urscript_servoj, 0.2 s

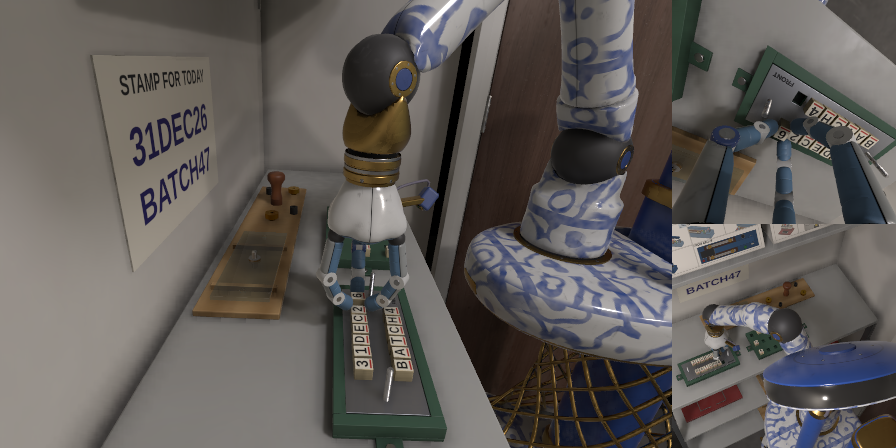R joints -33 26 -3 105 1 49 -61, 448 227 43, 1 0 -100, -1 100 0, 18, tips 0 -16 146, 15 9 146, -15 9 146. Torso joints 479. Base. Camera 492 611 307, -3 -91 -40, -100 0 5
servoj([-0.5687, 0.4471, -0.0473, 1.8309, 0.0226, 0.8586, -1.0667])
rq_move(223)
set_thumb([0.000, -0.016, 0.146])
set_index([0.015, 0.009, 0.146])
set_middle([-0.015, 0.009, 0.146])
set_torso([0.479])
set_base([0.000, 0.000, 0.0000])

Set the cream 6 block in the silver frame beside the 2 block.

rq_move(217)
set_thumb([0.000, -0.018, 0.146])
set_index([0.017, 0.010, 0.146])
set_middle([-0.017, 0.009, 0.146])
set_base([0.000, 0.000, -0.0003])
